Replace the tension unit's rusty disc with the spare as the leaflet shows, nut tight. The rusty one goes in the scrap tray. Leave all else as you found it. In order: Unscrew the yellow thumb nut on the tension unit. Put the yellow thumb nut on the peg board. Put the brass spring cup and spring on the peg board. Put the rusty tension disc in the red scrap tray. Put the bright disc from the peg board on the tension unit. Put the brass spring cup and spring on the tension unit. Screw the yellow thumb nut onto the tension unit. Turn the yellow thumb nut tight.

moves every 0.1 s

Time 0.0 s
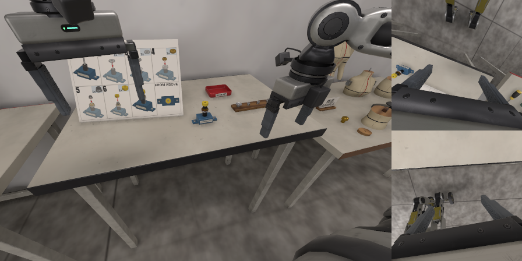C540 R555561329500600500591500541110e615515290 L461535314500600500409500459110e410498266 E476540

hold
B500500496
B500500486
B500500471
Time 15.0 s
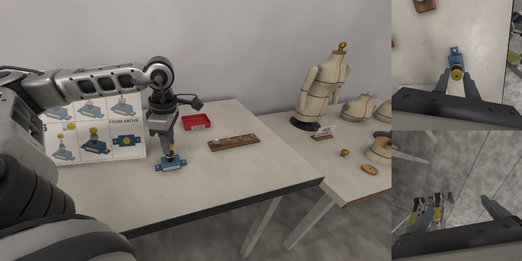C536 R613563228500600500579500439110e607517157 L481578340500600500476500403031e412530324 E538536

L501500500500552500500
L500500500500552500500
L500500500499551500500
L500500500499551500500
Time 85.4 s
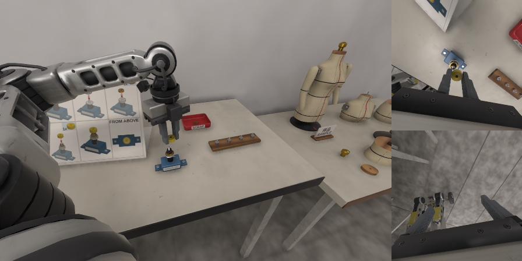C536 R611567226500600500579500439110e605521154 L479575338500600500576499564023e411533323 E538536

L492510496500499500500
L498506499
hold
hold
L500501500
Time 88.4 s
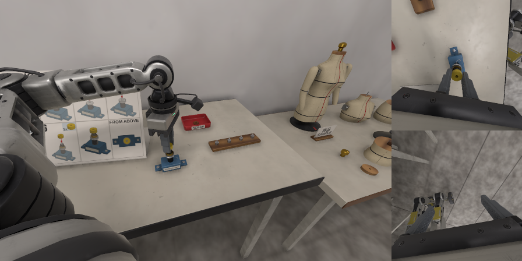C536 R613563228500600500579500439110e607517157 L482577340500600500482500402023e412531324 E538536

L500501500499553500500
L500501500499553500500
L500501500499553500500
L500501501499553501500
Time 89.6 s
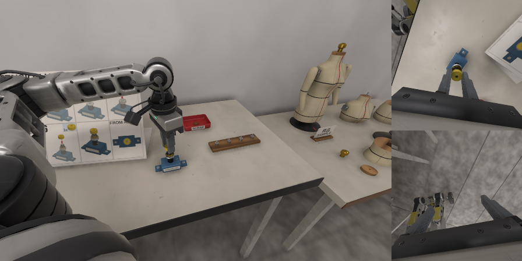C536 R613564228500600500579500439110e607518157 L482578340500600500446500584023e412532324 E538536

hold
hold
L500501500500499500510
L500501500500499500508
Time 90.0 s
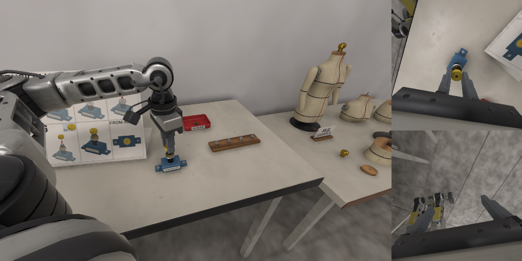C536 R613564228500600500579500439110e607518157 L482578340500600500447500585025e412532324 E538536

hold
hold
L500500500500496500500
L500500500500478500500
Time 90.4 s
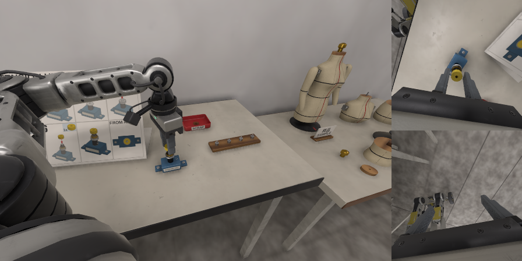C536 R613564228500600500579500439110e607518157 L481578340500600500445500583031e412532324 E538536

L500499500500459500500
L501499500500451500500
L501500500500449500500
L500500500500448500500
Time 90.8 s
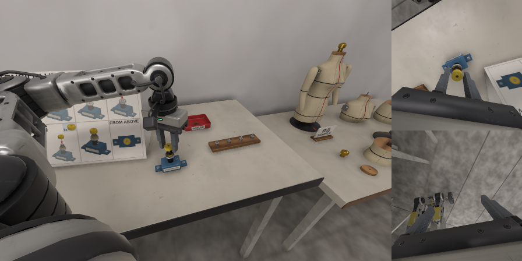C536 R613564228500600500579500439110e607518157 L482578340500600500404500529031e412532324 E538536

Re499500500 L499500500500448500500e500497500
L500500500500448500500
L500499501501449500500
L500500500500449500500
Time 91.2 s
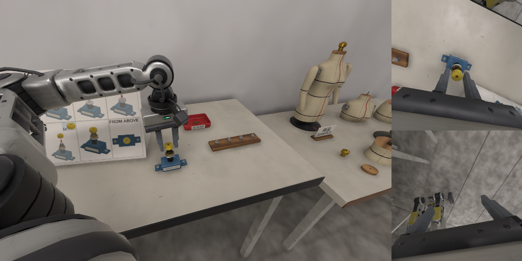C536 R611567226500600500579500439110e605521154 L478581337500600500412500453031e409535321 E538536

L500500500500448500500
L500500500501448500500
L500500500501449500500
L500500500500449500500
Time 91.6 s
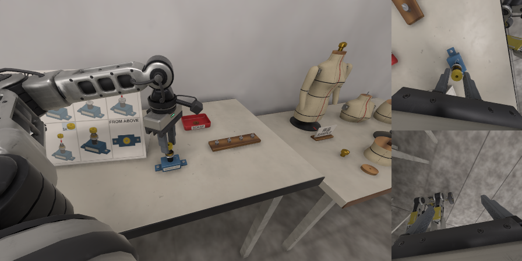C536 R611567226500600500579500439110e605521154 L478581337500600500471500404031e409535321 E538536

L500500500500448500500
L500500500500448500500e500498499
L500500500500449500500
L500500500501449500500
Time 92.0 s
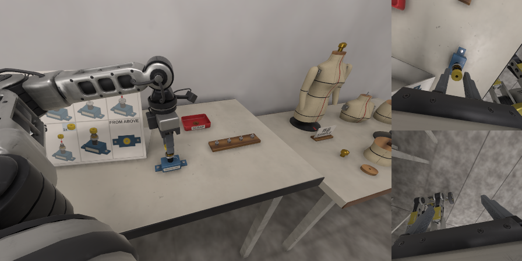C536 R613564228500600500579500439110e607517157 L482578340500600500547500412031e412531324 E538536

L500500500501449500500
L500500500500448500500
L500500500500448500500
L500500500500449500500
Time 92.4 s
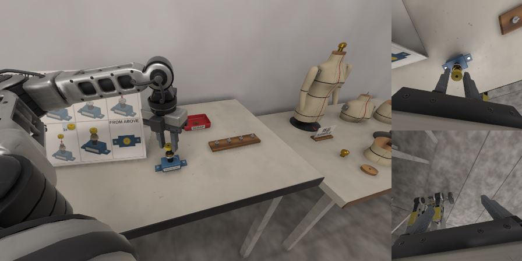C536 R613564228500600500579500439110e607517157 L482578340500600500596500471031e412532324 E538536

L500500500500449500500
Re500501500 L500500500500448500500e500496500
L500500500500448501500
L500499500501449500500
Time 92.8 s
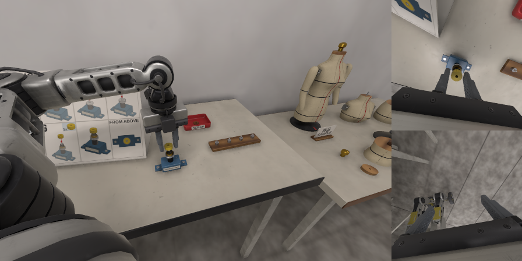C536 R613563228500600500579500439110e607517157 L482577340500600500588500547031e412531324 E538536

L500500500500449500500
L500500500500448500500
L500500500500452500500
L500500500500471500500
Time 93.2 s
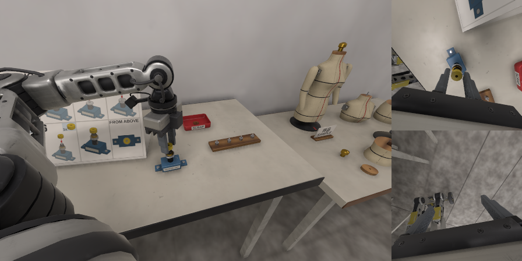C536 R613563228500600500579500439110e607517157 L482577340500600500531500595031e412531324 E538536

L500500500500490500500
hold
L500500500500500500468
hold
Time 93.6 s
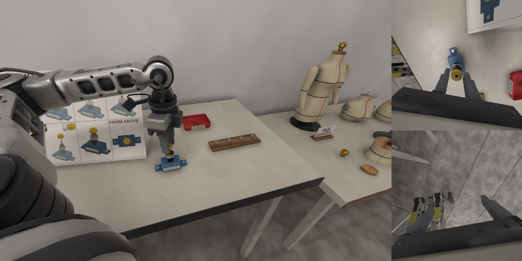C536 R613563228500600500579500439110e607517157 L482577340500600500522500598026e412531324 E538536

hold
hold
L500500500500504500500
L500500500500522500500
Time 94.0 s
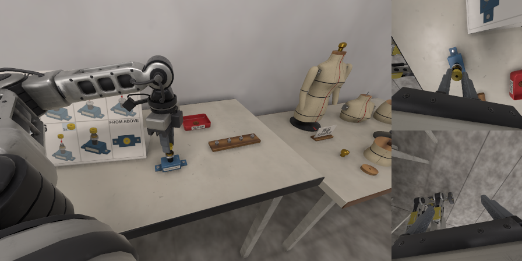C536 R613563228500600500579500439110e607517157 L482577340500600500524500597023e412531324 E538536

L500500500500541500500
L500500500500550500500
L500500500500551500500
L500500500500551500500
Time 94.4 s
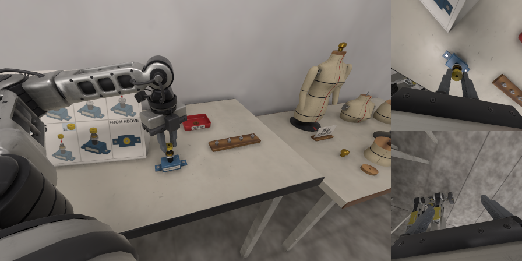C536 R613563228500600500579500439110e607517157 L482577340500600500581500559023e412531324 E538536

L500500500500552500500
Re500500500 L500500500499552500500e500497500
L500500500499551500500
L500500500500551500500
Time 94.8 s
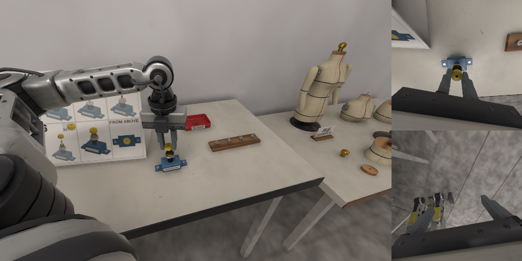C536 R613564228500600500579500439110e607517157 L482578340500600500599500485023e412531324 E538536

L500500500500552500500
L500500500500552500500
L500500500500551500500
L500500500499551500500
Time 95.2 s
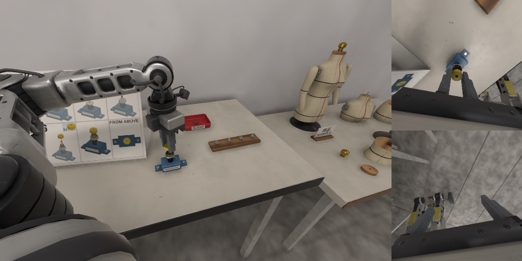C536 R613564228500600500579500439110e607517157 L482578340500600500559500419023e412531324 E538536

L500500500499552501500
L500500500500552500500
L500500500500551500500
L500500500500551500500e501498500
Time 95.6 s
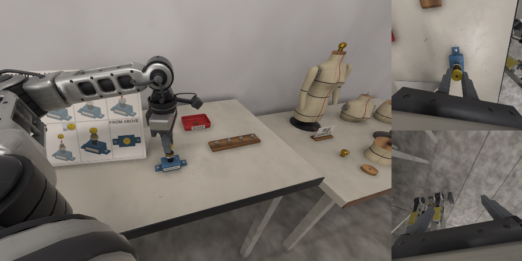C536 R613564228500600500579500439110e607517157 L482578340500600500485500401023e412532324 E538536

L500500500499552500500
L500500500499552500500
L500500500499552500500
L500500500499551501500
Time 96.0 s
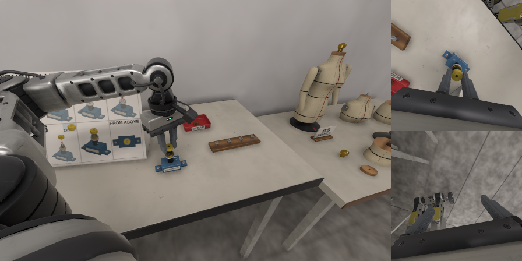C536 R613564228500600500579500439110e607518157 L482578340500600500425500434023e412532324 E538536

L500500500499551501500
L500500500499552500500
L500500500499552500500
Re499500500 L500500500500551501500e501497501
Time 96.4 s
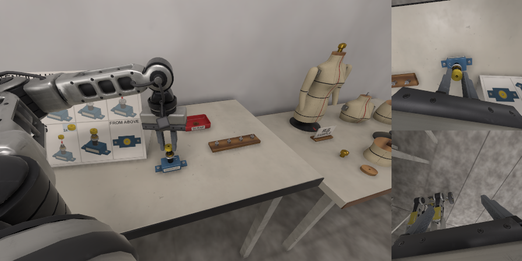C536 R613564228500600500579500439110e607518157 L482578340500600500401500516023e412533324 E538536

L500500500500551501500
L500500500500552500500
L500500500500548500500
L500500500500530500500
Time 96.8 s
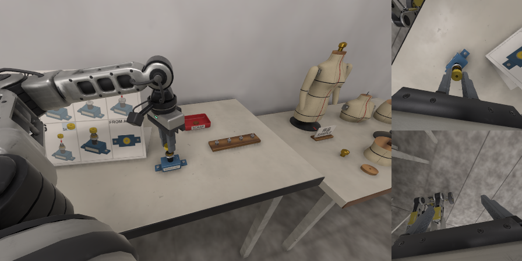C536 R613563228500600500579500439110e607517157 L482577340500600500439500579023e412531324 E538536

hold
hold
hold
L500500500500500500510
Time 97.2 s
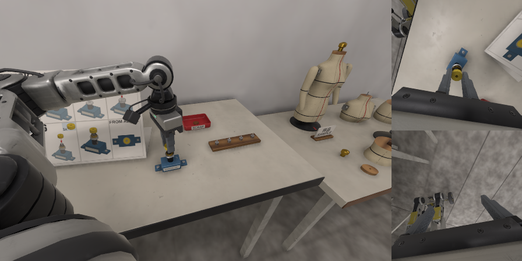C536 R613563228500600500579500439110e607517157 L482578340500600500447500585023e412531324 E538536

L500500500500500500508
hold
hold
L500500500500488500500
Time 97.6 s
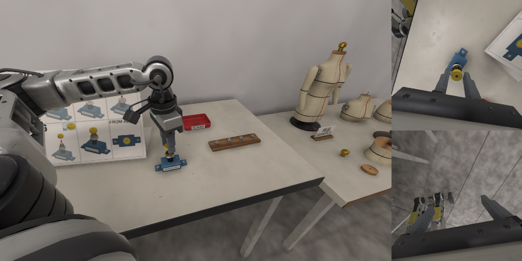C536 R613563228500600500579500439110e607517157 L482578340500600500447500585031e412531324 E538536

L500500500500468500500
L500500500500454500500
L500500500500449500500
L500500500500448500500
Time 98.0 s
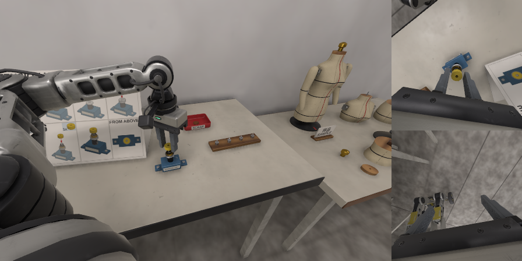C536 R613563228500600500579500439110e607517157 L482578340500600500408500539031e412531324 E538536

L500500500500448500500
L500500500500448500500
L500500500500449500500e500497499
L500500500500449500500
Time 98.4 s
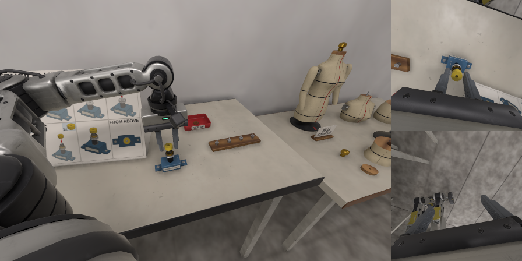C536 R613563228500600500579500439110e607517157 L482578340500600500408500462031e412531324 E538536

L500500501501448500500
L500500500501448500500
L500500500500449500500
L500500500500449500500
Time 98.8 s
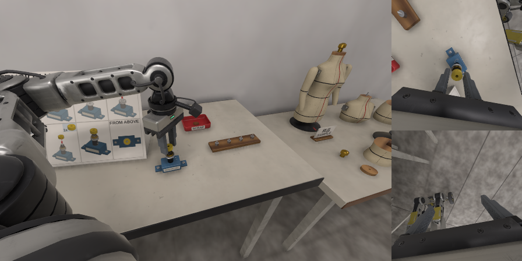C536 R613564228500600500579500439110e607518157 L482578340500600500462500408031e412532324 E538536

L500500500500449500500
L500500500500449500500
L500500500500448500500
L500500500501448500500
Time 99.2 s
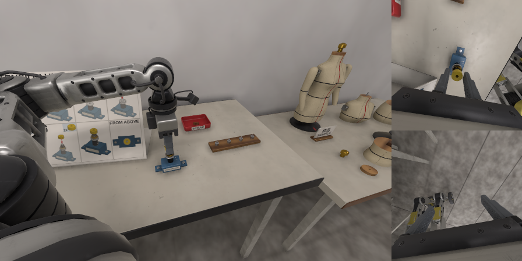C536 R613564228500600500579500439110e607518157 L482578340500600500538500408031e412532324 E538536

Re499500500 L500500500501448500500e500496500
L500500500500449500500
L500499500500449500500
L500500499500448500500
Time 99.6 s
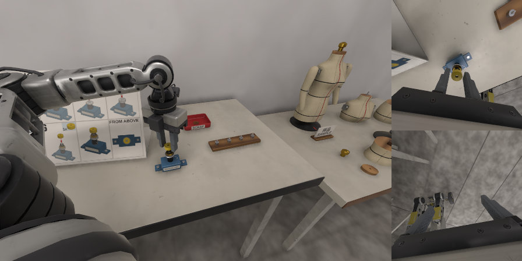C536 R613563228500600500579500439110e607517157 L481577340500600500592500462031e412531324 E538536

L500500500501448500500
L500500500500449500500
L500501500500449500500
L500500500500448500500
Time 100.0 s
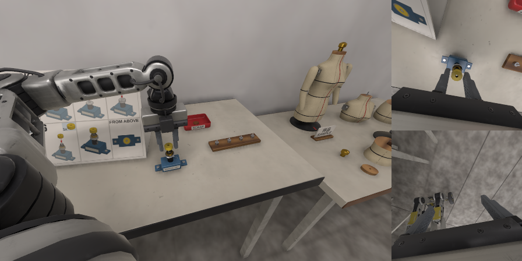C536 R613563228500600500579500439110e607517157 L482578340500600500592500538031e412531324 E538536

L500500500500448500500
L500500500500449500500
L500500500500449501500
L500500500500460501500
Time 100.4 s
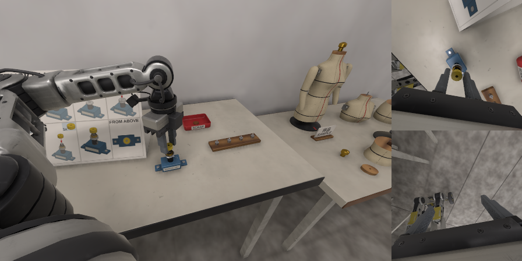C536 R613563228500600500579500439110e607517157 L482578340500600500538500592031e412531324 E538536

L500500500500481500500
hold
L500500500
L500500500500500500468
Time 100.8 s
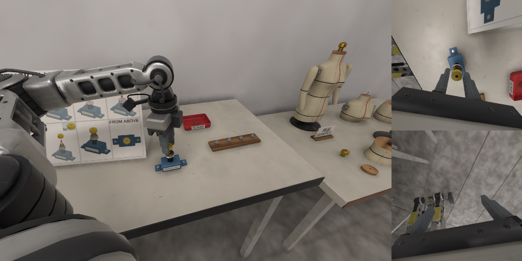C536 R613563228500600500579500439110e607517157 L482578340500600500522500597031e412531324 E538536

hold
hold
hold
L500500500500512500500e500497499
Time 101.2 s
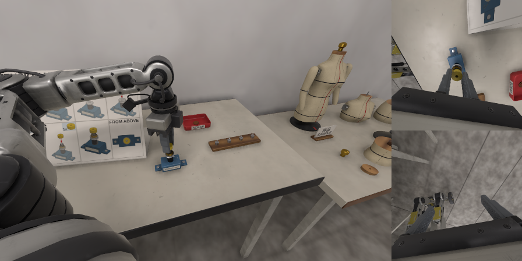C536 R613563228500600500579500439110e607517157 L482578340500600500522500598023e412531324 E538536

L500500500500533500500
L500500500500547500500
L500500500500551500500
L500500500500551500500
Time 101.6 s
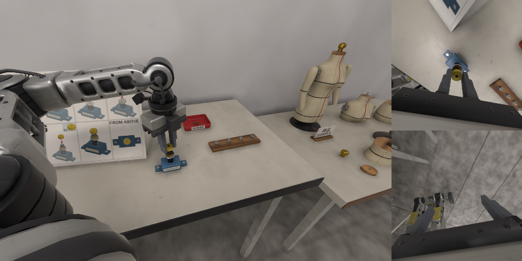C536 R613564228500600500579500439110e607517157 L482578340500600500575500566023e412532324 E538536

L500500500500551500500
L500500500499552500500
L500500500499552500500
L500500500499551500500
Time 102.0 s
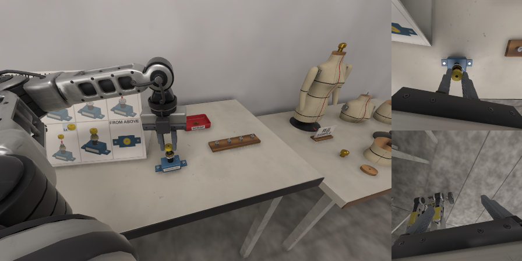C536 R613564228500600500579500439110e607517157 L482578340500600500600500494023e412532324 E538536

Re500501500 L500500500500551500500e500497500
L500500500500552500500
L500500500500552500500
L500500500499552500500
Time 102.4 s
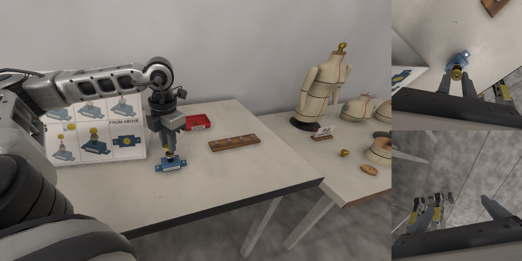C536 R613564228500600500579500439110e607517157 L482578340500600500566500425023e412531324 E538536

L500500500499551500500
L500500500500551500500
L500500500500552500500
L500500500499552500500
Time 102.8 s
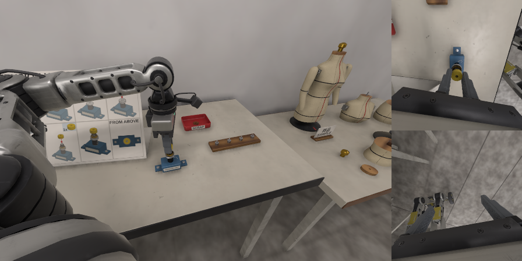C536 R613564228500600500579500439110e607517157 L482578340500600500494500400023e412532324 E538536

L500500500499551500500
L500500500499551500500
Re500501500 L500500500499552500500e500497500
L500500500499552500500
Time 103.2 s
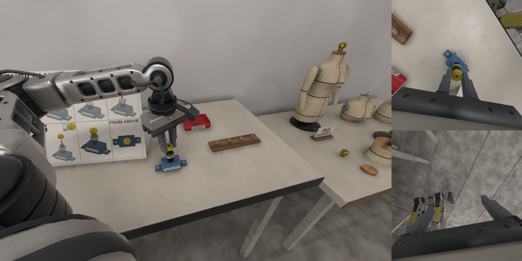C536 R613564228500600500579500439110e607517157 L482578340500600500425501434023e412531324 E538536

L500500500499551501500
L500500500499551501500
L500500500499552501500
L500500500499552501500
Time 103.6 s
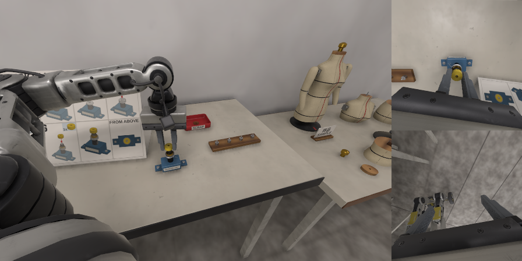C536 R613564228500600500579500439110e607517157 L482578340500600500400500506023e412531324 E538536

L500500500500551500500
L500500500500551500500
L500500500500552500500
L500500500500540500500
